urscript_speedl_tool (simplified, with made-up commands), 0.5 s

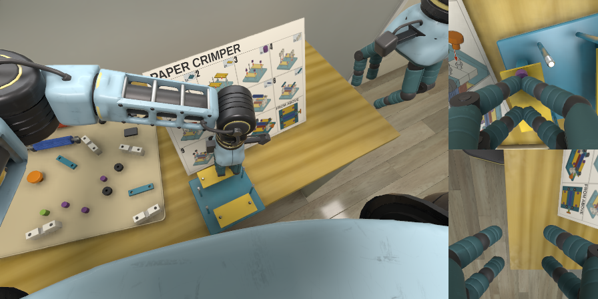R 273 296 276, 0 100 0, -45 0 89, 40, tips 19 -28 131, 19 28 131, -19 28 131, -19 -28 132. L 1 521 221, -7 100 -1, 18 0 -98, 0, tips 18 5 130, 19 -8 131, -19 -6 132, -19 6 132. Base. Head -13 63. Camera 602, 0 89 45, 100 0 0

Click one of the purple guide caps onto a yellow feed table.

right: speedl(in_tool([0.002, -0.002, -0.001, 0.00, 0.00, 0.00]), a=5)
right: rq_move(165)
right: set_thumb([0.000, 0.000, 0.000])
right: set_index([0.000, 0.000, 0.000])
right: set_middle([0.000, 0.000, 0.000])
right: set_ring([0.000, 0.000, 0.000])
left: speedl(in_tool([0.000, 0.000, 0.007, 0.00, 0.00, 0.00]), a=5)
left: rq_move(255)
left: set_thumb([0.000, -0.022, -0.013])
left: set_index([0.000, 0.029, -0.024])
left: set_middle([0.000, 0.029, -0.026])
left: set_ring([0.000, -0.029, -0.026])
set_base([0.000, 0.000, 0.000])
set_head([0.00, 0.00])
